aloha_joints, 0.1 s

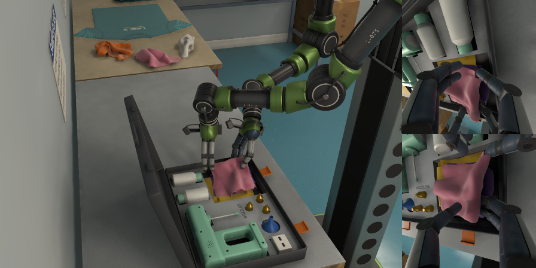R joints -24 -13 91 64 -51 74, 407 35 67, 34 33 -88, 9 -94 -32, 26, tips 0 -22 146, 12 21 147, -12 21 147. L joints -27 18 64 18 -83 98, 509 20 63, 7 38 -92, -30 -87 -39, 26, tips 0 22 145, 12 -21 147, -12 -21 147. Torso joints 782. Base. Camera 758 1035 884, -18 -81 -56, -98 21 0
[-0.479, 0.318, 1.120, 0.308, -1.440, 1.705, 0.21, 0.000, 0.022, 0.145, 0.012, -0.021, 0.147, -0.012, -0.021, 0.147, -0.424, -0.223, 1.581, 1.116, -0.891, 1.284, 0.21, 0.000, -0.022, 0.146, 0.012, 0.021, 0.147, -0.012, 0.021, 0.147, 0.782, 0.000, 0.000, 0.000]

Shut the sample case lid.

[-0.484, 0.319, 1.133, 0.308, -1.453, 1.715, 0.21, 0.000, 0.023, 0.145, 0.012, -0.020, 0.147, -0.012, -0.021, 0.147, -0.394, -0.235, 1.603, 1.113, -0.921, 1.278, 0.21, 0.000, -0.023, 0.146, 0.012, 0.021, 0.147, -0.012, 0.022, 0.147, 0.782, 0.000, 0.000, 0.000]
